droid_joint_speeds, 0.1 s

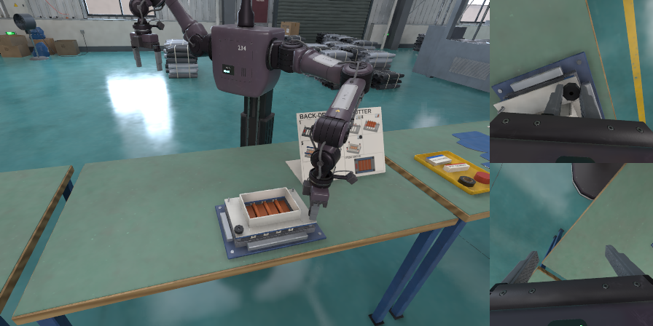R joints 5 136 22 126 -77 52 140, 344 -293 1213, 0 0 -100, 0 100 0, 110. L joints 83 69 -99 73 -74 2 24, 473 505 887, 0 1 -100, 94 34 0, 26. Torso joints 770. Base. Camera 1105 598 1449, -74 -41 -54, -50 87 3

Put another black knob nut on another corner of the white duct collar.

[-0.01, 0.00, 0.00, 0.00, 0.00, 0.00, 0.00, 0.00, -0.10, -0.06, -0.02, -0.10, 0.10, 0.03, -0.02, 1.00, 0.000, 0.000, 0.000, 0.00]
